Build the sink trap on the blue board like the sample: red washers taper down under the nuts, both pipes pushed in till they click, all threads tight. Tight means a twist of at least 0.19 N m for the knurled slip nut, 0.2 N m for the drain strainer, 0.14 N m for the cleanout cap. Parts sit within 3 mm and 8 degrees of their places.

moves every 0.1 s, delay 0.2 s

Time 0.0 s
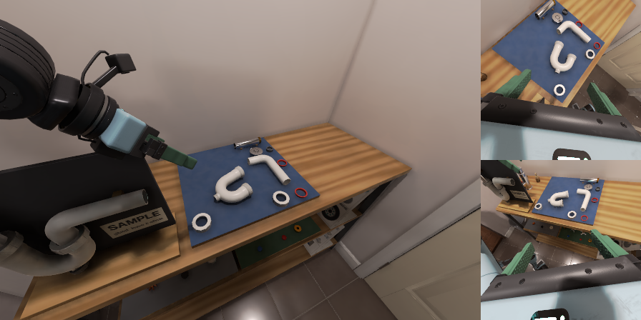C540 R574541271441562552564497577110e644563205 L467552316543579544575495434110e378500250

hold
R500498500 L500498500
R500493500e500497505 L500492500e500494499
R500486499e499492507 L500485499501500500500e500487498
R500480499501500500500e499486506 L500479499e500480497
R500475499e500480506 L500475499e501478497
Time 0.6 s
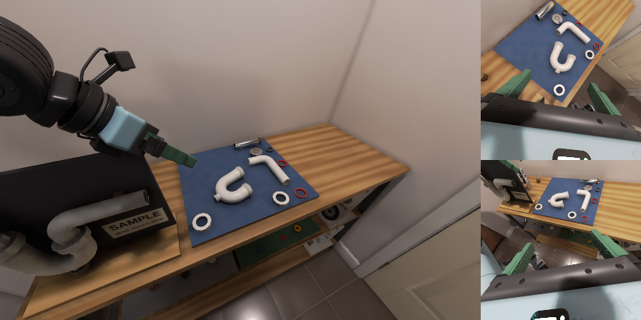C540 R574540271441562552564497577110e644564206 L467551316543578544575496434110e378501250

R500472499e501476507 L500471500e502477496
R500476500e500479504 L500475500e502478497
R500478500501500500500e500480501 L500478499501500500500e501477497
R500478499e499480499 L500478500e502476496
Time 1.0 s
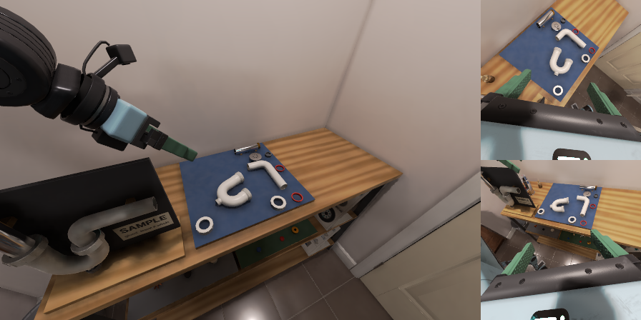C540 R574539274441561553564496577110e644566212 L467549319543578545575496434110e378502251

R500478499e500479499 L500477500e502476496
R500478499e500479499 L500478499e502477496
R500478499e499479498 L500478499e502476495
R500478499501500500500e499478497 L500478499e503475495
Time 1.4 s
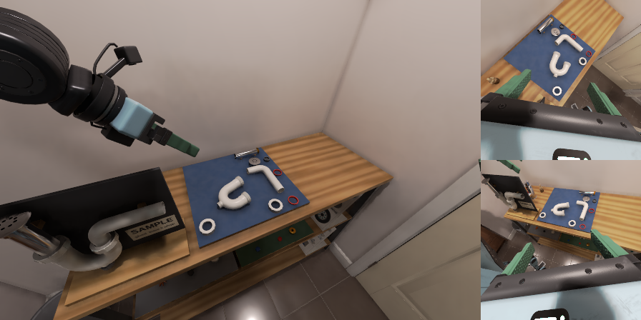C540 R574540279441561553564496577110e644568217 L467551324543578546575497434110e379503255

R500479500e499478496 L500478500e504476495
R500481500e499479496 L500481500e504478495
R500481500e500478496 L500482500e504479495
R500483501499500500500e500479495 L499485501e504482496
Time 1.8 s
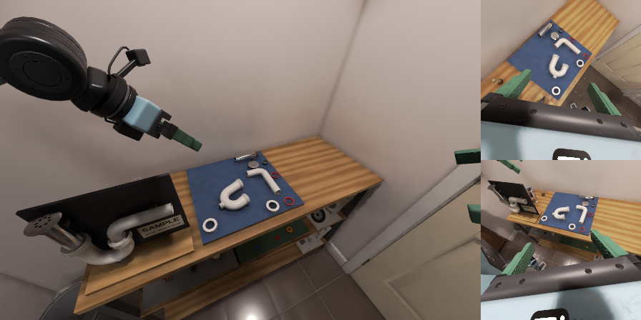C540 R574542285441560554564495577110e643568223 L467552330543578546575497434110e380502259

R501488502e499482493 L499491501499500500500e505485497
R501494503499500500500e498488494 L500497502499500500500e505490499
R500502503498500500500e499497498 L500505503498500500500e503499503
Re500501501 Le500503503
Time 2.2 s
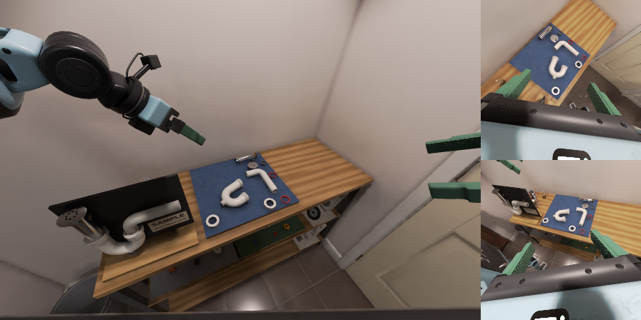C540 R574545297441561553564496577110e643570232 L467556341543578545575496434110e382505268

hold
hold
hold
R495502500501495500460 L496498497498493498460e496501497
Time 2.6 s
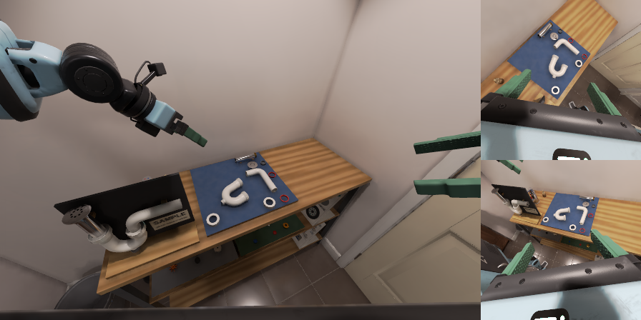C540 R574548299441562552564497577110e643570232 L467559343544579544575495434110e383506270

R490506501501489501460 L491498494495486495460e491503493
R482510501502484503460 L484497489493480492460e487502486
R474514501504481504460 L478495484492475490460e484499478
R465521503505478505500e498504507 L469497479491471488469e479501470
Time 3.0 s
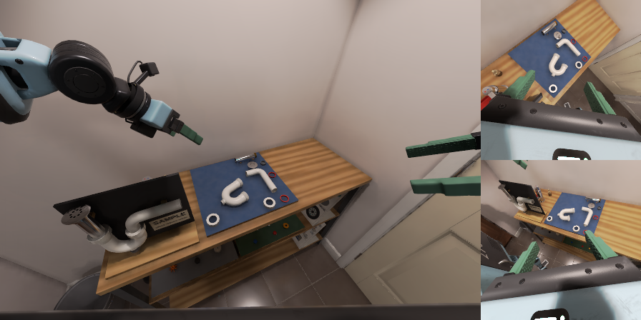C540 R572548299436561547558497582090e643570233 L465558342542579545581490443096e381506269

R459526505505477506500e500496510 L463498476490470486500
R461525506505480506500e497502517 L463500477491473487500
R465519506505484506500e490517525 L467497480494478490500
R466519507505485506500e483530532 L467500482494480491500
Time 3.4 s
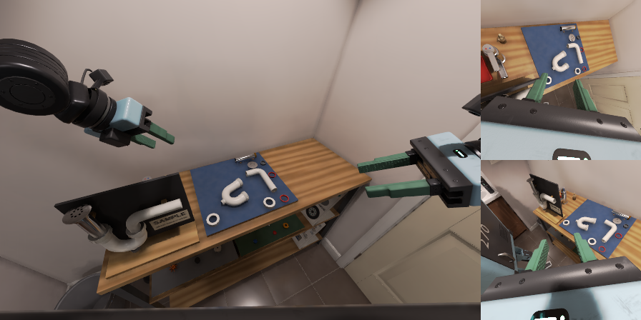C540 R558558301420554528530495595050e642571236 L452558334536578551593469482050e372508257

R462522508505483507500 L462501481494477490500
R456525509506482508500 L455502479494475488500
R453525510506483508500 L452502479494475487500
R452525511506484509500 L451504480494476487500
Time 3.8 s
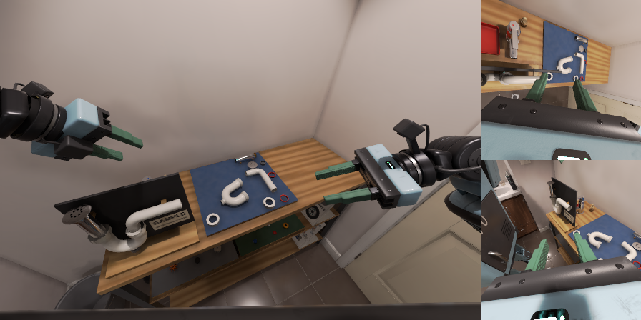C540 R539569304410543507502488599050e635583249 L433557324529578556585452522050e361518243

R453524512506484509500 L450506483495476488500
R454523513507485510500 L450508485496476488500
R456520512506486510500 L450509487496477488500e502567487
R458519512506487510500 L451510490496478488500e506556488
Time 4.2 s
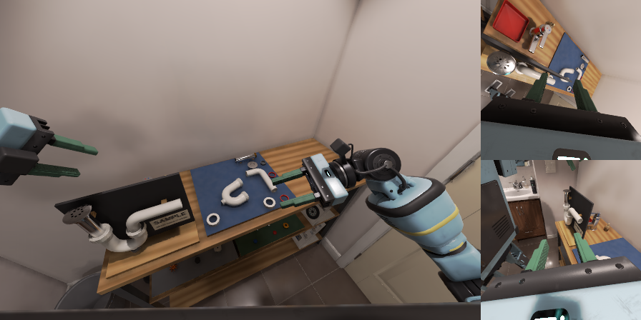C540 R519580310406531487480477595050e617600264 L412559316524577559560440553050e353545231

R464515511505489509500 L456510493497481490500e507542488
R470513510504491507500 L462510495498484492500
R476508509504493506500 L469508497499487493500
R482506507503495505500 L477507498499490494500
